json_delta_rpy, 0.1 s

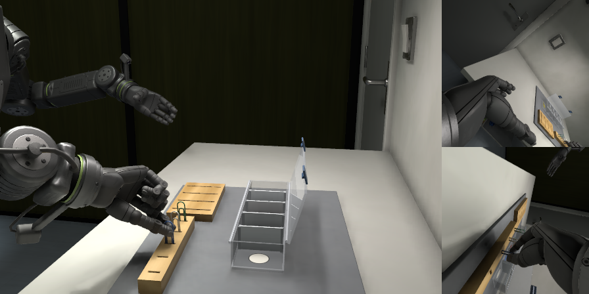R 526 -244 50, 82 -7 -57, 8 100 0, 0, tips 13 32 105, 14 47 106, 6 36 62, -9 34 56, -18 33 50. L 400 286 128, 34 -94 -8, -85 -34 41, 81, tips 13 10 103, 18 -89 104, 3 -89 105, -11 -90 102, -24 -88 86. Base. Camera 641 -791 302, -7 97 -25, 100 7 -1

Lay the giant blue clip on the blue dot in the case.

{"right": {"position": {"x": 0.0, "y": -0.2, "z": 3.6}, "thumb": {"thumb_x": 0.0, "thumb_y": 1.1, "thumb_z": -0.9}, "middle": {"middle_x": 0.0, "middle_y": 0.0, "middle_z": -1.0}}}
